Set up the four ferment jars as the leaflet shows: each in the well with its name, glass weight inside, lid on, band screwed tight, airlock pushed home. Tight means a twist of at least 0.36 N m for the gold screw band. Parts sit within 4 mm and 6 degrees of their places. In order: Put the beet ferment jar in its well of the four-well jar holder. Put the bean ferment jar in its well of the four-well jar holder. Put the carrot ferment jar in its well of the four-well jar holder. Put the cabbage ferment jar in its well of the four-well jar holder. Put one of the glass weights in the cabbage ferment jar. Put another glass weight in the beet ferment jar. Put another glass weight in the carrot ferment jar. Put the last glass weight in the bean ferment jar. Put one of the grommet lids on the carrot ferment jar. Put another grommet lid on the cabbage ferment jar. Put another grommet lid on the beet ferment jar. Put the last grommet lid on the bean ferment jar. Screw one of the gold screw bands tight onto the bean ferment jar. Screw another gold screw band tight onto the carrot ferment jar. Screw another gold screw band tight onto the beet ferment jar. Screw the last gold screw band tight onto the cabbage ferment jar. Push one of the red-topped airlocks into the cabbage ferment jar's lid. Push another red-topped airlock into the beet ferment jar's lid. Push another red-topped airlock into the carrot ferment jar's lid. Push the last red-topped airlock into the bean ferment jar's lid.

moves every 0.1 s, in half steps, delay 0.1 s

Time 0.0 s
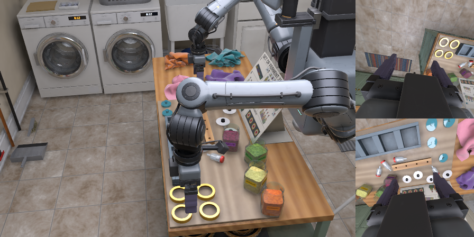C537 R515712609500600500489500599094e574614647 L501683410500600500489500599094e577610418

hold
R500496500 L500496500
R500488500e500488500 L500488500e500488500
R500478500e500476500 L500478500e500476500
R500470500e499468501 L500470500e500468497
R500460500e500462500 L500460500e500462500
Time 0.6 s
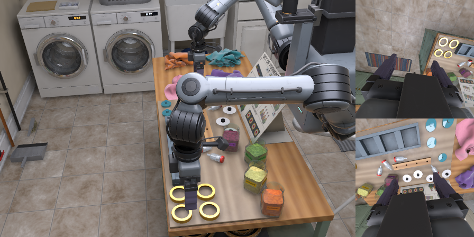C537 R515708609500600500489500599094e574611647 L501679410500600500489500599094e577608418

R500450500e504456499 L500450500e500456506
R500452500e504456499 L500452500e500456506
R500458500e500460500 L500458500e499460501
R500462500e499462501 L500462500e499462499
R500460500e500460500 L500460500e500460500
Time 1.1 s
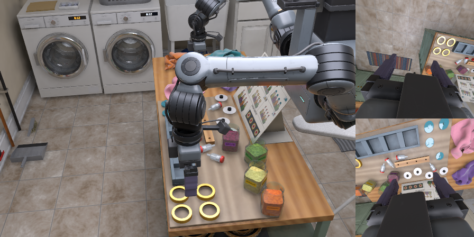C537 R515696609500600500489500599094e574600647 L502666410500600500489500599094e577596418

R500460500e500460500 L500460500e500460500
R500462500e499460499 L500462500e500460500
R500462500e500460500 L500460500e500460500
R500460500e500460500 L500458500e500460500
R500460500e500460500 L500462500e500460500
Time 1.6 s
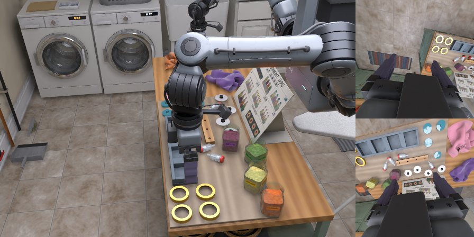C537 R515685609500600500489500599094e574589647 L502655410500600500489500599094e577585418

R500460500e500460500 L500462500e500460500
R500462500e500460500 L500462500e500460500
R500460500e500460500 L500458500e500460500
R500462500e500462500 L500460500e499462499
R500462500e499462501 L500462500e499462499
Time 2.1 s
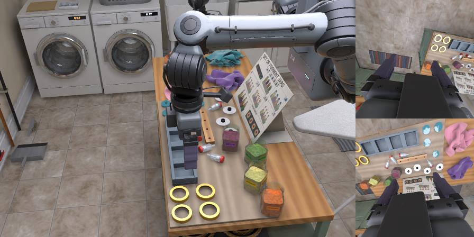C537 R515673609500600500489500599094e574577647 L502644410500600500489500599094e577574419

R500460500e500460500 L500462500e500460500
R500460500e500460500 L500460500e500460500
R500464500e497462500 L500464500e500462497
R500474500e493466501 L500474500e500466494
R500486500e496480501 L500486500e500480494
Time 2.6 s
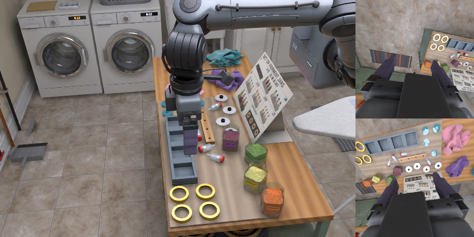C537 R515662609500600500489500599094e574565647 L501633410500600500489500599094e577561418

L500496500e500494500
hold
hold
hold
hold
B498502500
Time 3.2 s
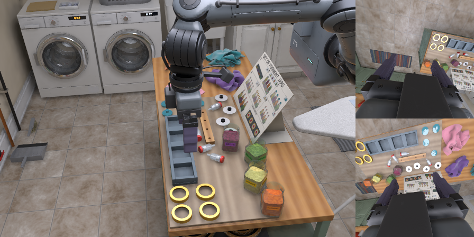C537 R515662609500600500489500599094e574564648 L501632410500600500489500599094e577560418

B490510500
B480519500
B475525500
B479522500
B489511500
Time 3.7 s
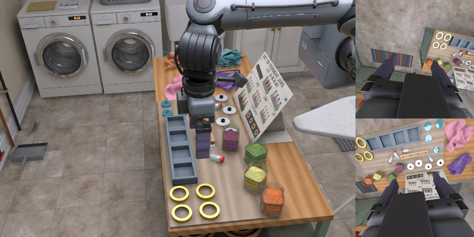C537 R523662603500600500489500599094e582564641 L510633403500600500489500599094e585560411

hold
hold
hold
hold
hold
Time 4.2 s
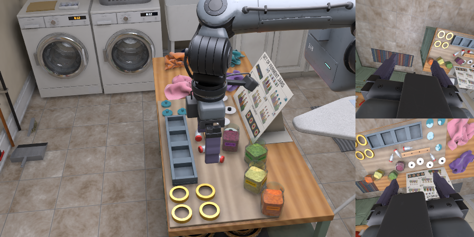C537 R526662601500600500489500599094e585564639 L512632401500600500489500599094e588560409

hold
R500502506
R500504514499502501500
R502506524499504504500
R503510534499504504500
R506516542499506504500
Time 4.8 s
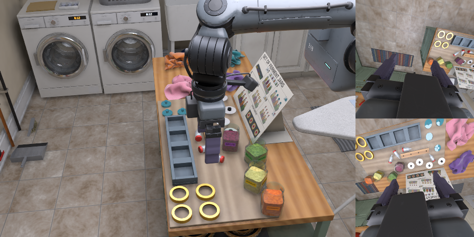C537 R526663605498600499491501600094e587566641 L513632401500600500489500599094e588560409

R509524548497506503500
R513532549496506504500
R517540551496506504500
R522550546494504503500
R524562538494500503500e531564539
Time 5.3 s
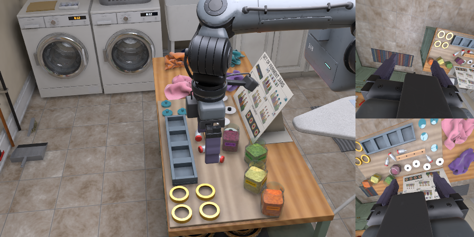C537 R530672618495600495496505600094e595576651 L513632401500600500489500599094e588560409

R528572525494498500500e529574539
R533580510493494499500e520586534
R532586493493488499500e516592530
R531592474491484497500e502600521
R529594456493478496500e489602514
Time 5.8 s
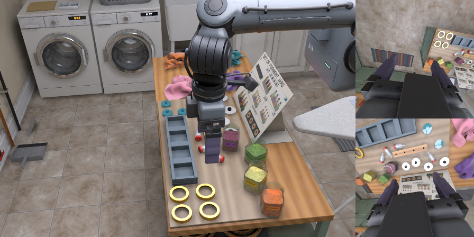C537 R538694621496599487489512599094e602598661 L513632401500600500489500599094e588560409

R526590439494472497500e479600504 Le500500500
R526586425494468497500e472600497
R525578415494462497500e459592488
R520568411497456500500e450582479
R516558409499454501500e440570472
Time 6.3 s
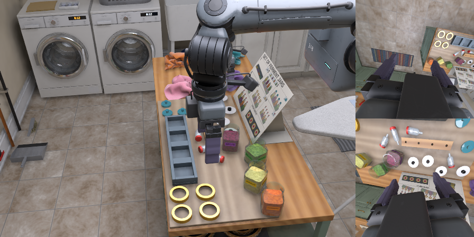C537 R545718601504598481460519590094e595626662 L513632401500600500489500599094e588560409

R520552411500452503500e440564467
R516540418503450506500e436556460
R514532426506450506500e432540458
R509526436507450507500e432528455
R508520446507452507500e439520457
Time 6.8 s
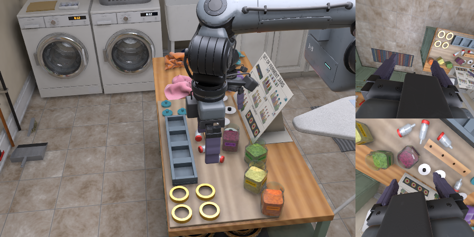C537 R549730579507599487422514561094e578642652 L513632401500600500489500599094e588560409

R505516455507456507500e446514461
R503512466509460508500e452508464
R500510475509464508500e456502465
R500506480507470507500e463498469
R497504486506478506500e472498475
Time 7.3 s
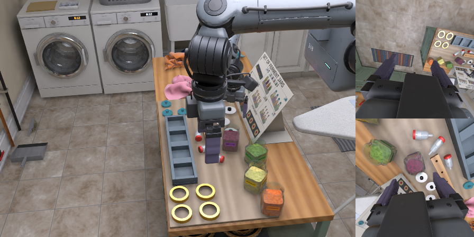C537 R550734568503600496404504527094e563645640 L513632401500600500489500599094e588560409

R497504492506484506500e480500480
R500502494503490503500e487498487
R500500497501494501500
hold
hold
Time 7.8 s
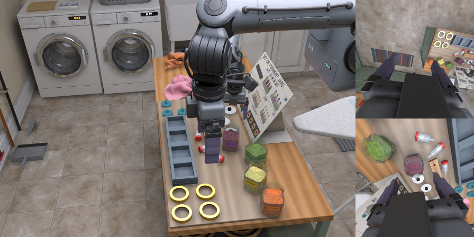C537 R550734566500600500401500515094e558645636 L513632401500600500489500599094e588560409

R500522500e497500497
R500542500e496504493
R500544500e499510493
R500538500
R500526500
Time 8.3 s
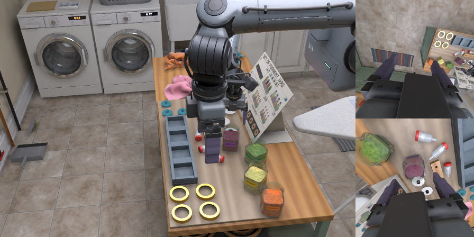C537 R550742566500600500401500515094e557646634 L513632401500600500489500599094e588560409

R500512500
hold
hold
hold
R501514499
R503528497
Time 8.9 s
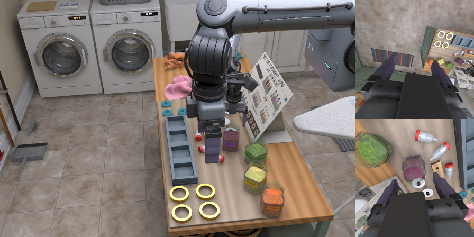C537 R550745566500600500401500515094e558648634 L513632401500600500489500599094e588560409

R503546497
R500558500
R500564500
R500562500
R500542500
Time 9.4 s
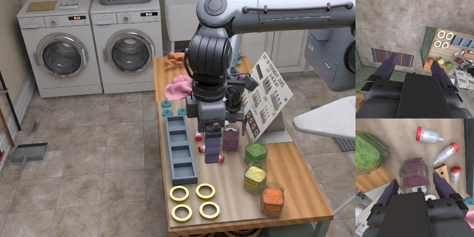C537 R550758566500600500401500515094e559654631 L513632401500600500489500599094e588560409

R500520500
R500506500
R500502500
hold
R500500500
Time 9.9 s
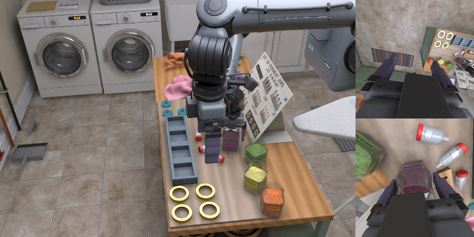C537 R550764566500600500401500515094e560657630 L513632401500600500489500599094e588560409

R500500500500502500460
R500500500500502500460
R500500500500500500460
hold
R500500500500500500460
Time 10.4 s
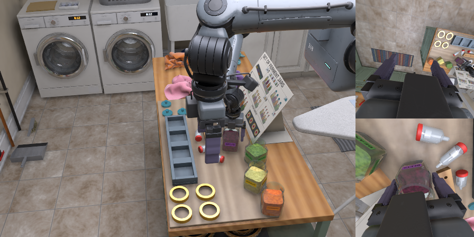C537 R550764566500600500401500516083e560657630 L513632401500600500489500599094e588560409

R500500500500500500490
R500500500500500500490
R500500500500500500490
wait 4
R489464503500498500500e489476506
R472434506500496500500
R431436513500492500500
R403456519500488500500
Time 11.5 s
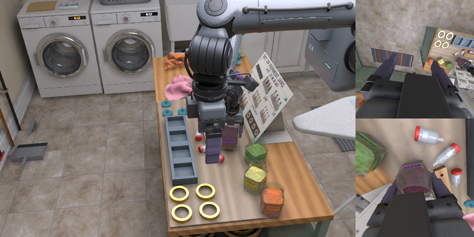C537 R548758567500600500401500514080e558653631 L513632401500600500489500599094e588560409

R384468521499486501500
R383476522499486501500
R383478522501486501500
R384478521501486501500e464478465
R384478521500486503500e464478462
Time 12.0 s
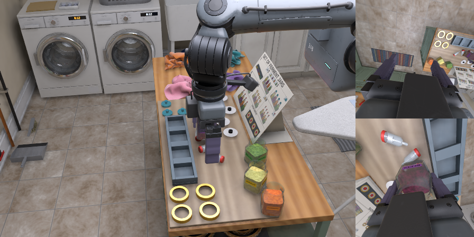C537 R518750572501600500400501501080e551646628 L513632401500600500489500599094e588560409

R390482524500486503500e466484458
R412496521501488501500e470492456
R439512513501492501500
R469518506
R490514501
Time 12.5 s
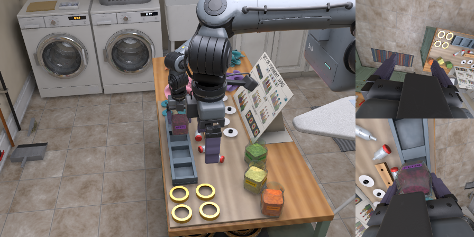C537 R492749577500600500401500489080e543643616 L513632401500600500489500599094e588560409

R500508500
hold
R500498500
hold
hold
R499504501499500499500
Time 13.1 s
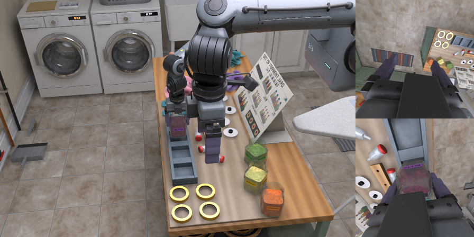C537 R491752577499600500401499489080e543645614 L513632401500600500489500599094e588560409

R499512501
R500520500
R500524500
R500528500
R499528501
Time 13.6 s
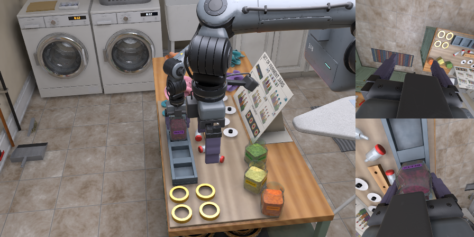C537 R491756578500600500401500489080e543647612 L513632401500600500489500599094e588560409

R500520500
R499508499
R497502500
hold
hold
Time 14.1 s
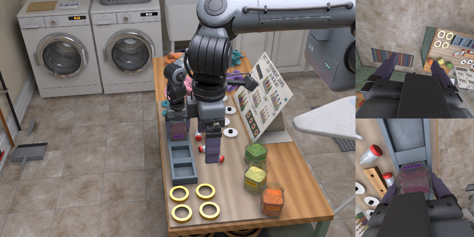C537 R491761577500600500401500489080e543650609 L513632401500600500489500599094e588560409

hold
hold
R500496500500500500500
hold
hold
hold
R499500501500500500514
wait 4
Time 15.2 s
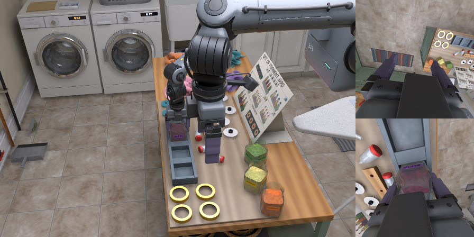C537 R491761577500600500401500489080e543650609 L513632401500600500489500599094e588560409

hold
hold
hold
R501478499
R501452499
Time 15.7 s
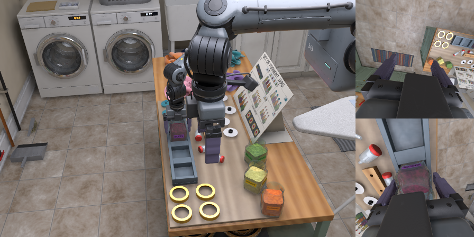C537 R491761578500600500401500489094e543650609 L513632401500600500489500599094e588560409

R499432501
R504422499
R530426487500496500500
R561442475500490500500
R587468462499486499500
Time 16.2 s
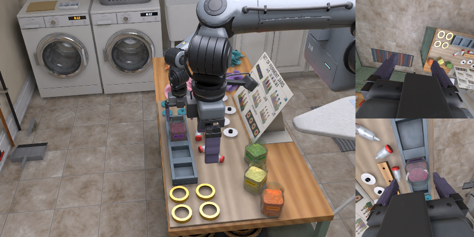C537 R495742576499600500401499487094e544642619 L512632401500600500489500599094e588560409

R600490455499484499500e516496527
R608500452500484497500
R608500452501484499500
R607502454500484500500
R607500454499484499500
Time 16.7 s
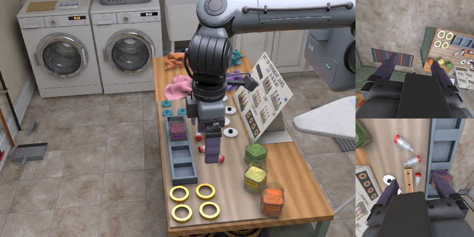C537 R524739563499600500404499472094e548641626 L513632401500600500489500599094e588560409

R607500454500484497500e496516484
R606500452501484499500e480504469
R606498452500484500500e471496458
R604498454500486500500e467498445
R606500452501484499500e460500427
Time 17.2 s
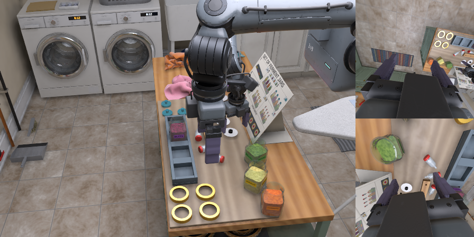C537 R554739551499600500409499458094e545644620 L513632401500600500489500599094e588560409

R601504454500484497500e465508415
R576520468500490500500e485526435
R549536481500494500500e501536459
R523530491e506526483
R506514497
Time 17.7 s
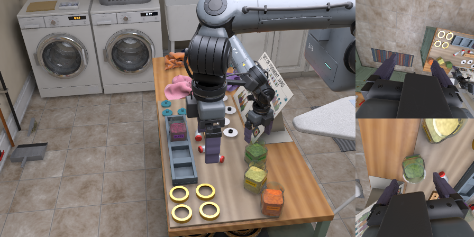C537 R575744542500600500414500449094e540649602 L513632401500600500489500599094e588560409

hold
R500500500
hold
hold
R500512497
R500528497500502500500
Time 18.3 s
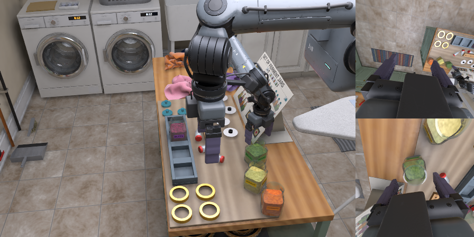C537 R575745542500600500414500449094e540650602 L513632401500600500489500599094e588560409

R501546499
R500558500
R500564500
R500560500
R500542500
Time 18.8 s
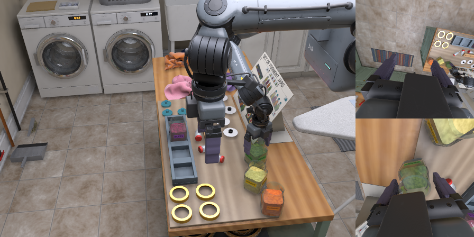C537 R575760541500600500414500450094e544657602 L513632401500600500489500599094e588560409

R500522500
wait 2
R500500500
hold
R500500500500500500460
R500500500500500500460
R500500500500500500460
hold
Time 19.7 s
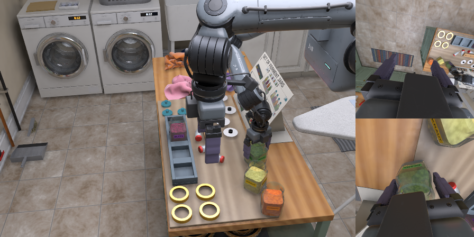C537 R575764541500600500414500450094e545660602 L513632401500600500489500599094e588560409

hold
R500500500500500500460
R500500500500500500490
R500500500500500500490
R500500500500500500490
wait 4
R486462497500502500500e486474497
R466430492500506500500e475454497
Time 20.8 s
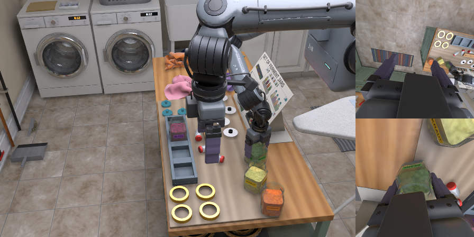C537 R575764541500600500414500450080e545660602 L513632401500600500489500599094e588560409

R423438481500510500500
R397462474500516500500
R380474471500520500500
R375480470499518501500
R377482469500518503500e483474472
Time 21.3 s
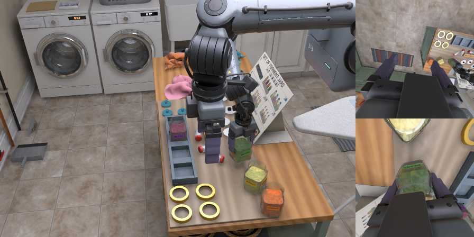C537 R553752536501600500408501460080e540650601 L513632401500600500489500599094e588560409

R378482470500520503500e481476462
R378482470499518501500e483478458
R378482473500518500500e485484449
R377482471499518501500e487486442
R384486470499518501500e490490431
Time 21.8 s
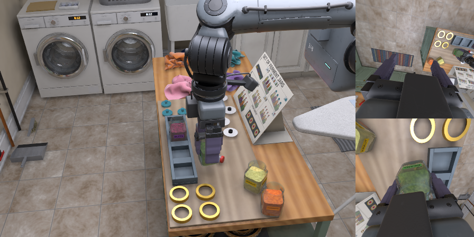C537 R519748528501600500403501477080e535644590 L513632401500600500489500599094e588560409

R405500477500516503500e497498432
R432512484500510503500
R466518495501506501500
R489516500
R499510501
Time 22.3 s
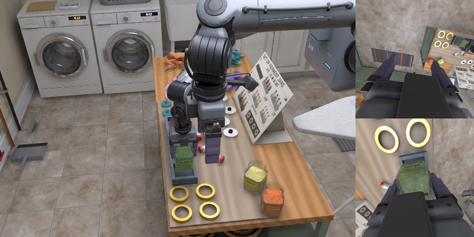C537 R497750522500600500401500489080e535645574 L513632401500600500489500599094e588560409

hold
R500498500
hold
hold
hold
R497504500500498500500
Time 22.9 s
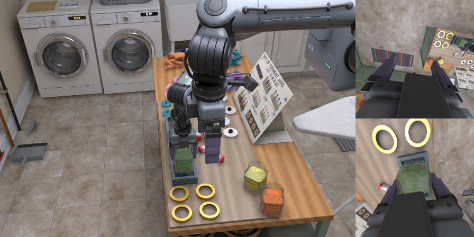C537 R497751522500600500401500490080e535646573 L513632401500600500489500599094e588560409

R499512499
R501520499
R500524500
R500528500
R499528499
